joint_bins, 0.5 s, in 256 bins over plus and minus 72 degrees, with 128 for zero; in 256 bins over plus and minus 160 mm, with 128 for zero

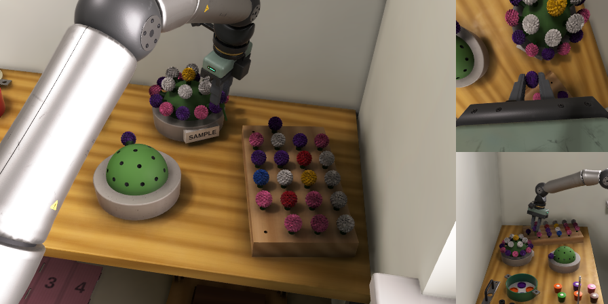R joints 21 48 4 64 10 61 -88, 697 -181 156, 17 15 -97, 90 -42 10, 23. Torso joints 536. Camera -218 -307 736, 78 9 -62, 14 -99 4

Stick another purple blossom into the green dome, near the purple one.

93 110 113 158 101 121 146 44 127
